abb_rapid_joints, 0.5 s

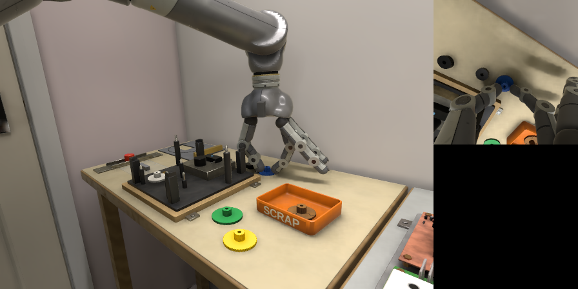R joints -20 52 -55 84 22 79 12, 667 -148 825, 0 0 -100, 23 -97 0, 15, tips 0 -20 176, 30 120 161, 0 18 178, -30 119 162. Torso joints 625. Camera 138 -383 1028, 79 56 -25, 57 -82 -7
MoveAbsJ [-20.4,52.3,-55.0,84.3,22.1,79.3,12.1], vmax, fine, tool0;
g_MoveTo 14.6;
Set_thumb [0.0,-19.8,175.9];
Set_index [30.3,120.2,161.1];
Set_middle [0.0,18.2,178.5];
Set_ring [-30.3,119.2,161.9];
Set_torso [625.4];

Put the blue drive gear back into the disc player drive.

MoveAbsJ [-20.6,51.2,-55.5,83.9,20.6,80.7,12.3], vmax, fine, tool0;
g_MoveTo 0.0;
Set_thumb [0.0,-6.8,170.2];
Set_index [30.3,108.5,170.4];
Set_middle [0.0,-3.8,168.8];
Set_ring [-30.3,108.7,169.0];
